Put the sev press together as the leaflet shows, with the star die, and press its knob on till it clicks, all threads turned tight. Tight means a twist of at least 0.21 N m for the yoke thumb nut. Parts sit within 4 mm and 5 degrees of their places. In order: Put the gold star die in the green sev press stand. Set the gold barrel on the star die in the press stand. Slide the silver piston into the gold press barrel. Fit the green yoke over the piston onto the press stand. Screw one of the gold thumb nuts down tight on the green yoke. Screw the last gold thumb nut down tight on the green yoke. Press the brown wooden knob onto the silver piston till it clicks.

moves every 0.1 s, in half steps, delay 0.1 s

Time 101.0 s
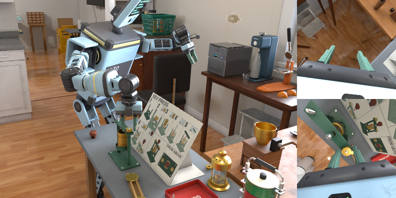C521 R482645534501600501599499515038e414599569 L579608707545587478456500410070e557593788

R500500500500436500500
R500500500500478500500
hold
hold
hold
R500500500500508500483
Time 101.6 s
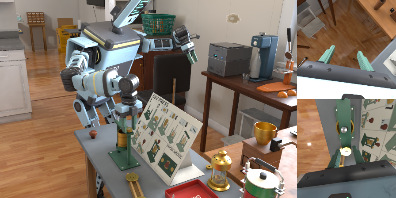C521 R482645534501600501580499560038e414598569 L579608707545587478456500410070e557593788

R500500500500522500500e497492499
R500500500500556500500
R500500500500588500500
R500500500500602500500
R500500500500604500500
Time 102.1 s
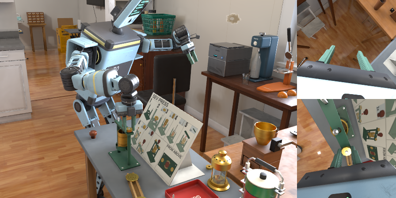C521 R482645534501600501597499524027e414598569 L579608707545587478456500410070e557593788

R500500500500604500490
R500500500500606500500
R500500500500606500500
R498500501500606500500
R498500501500606500500
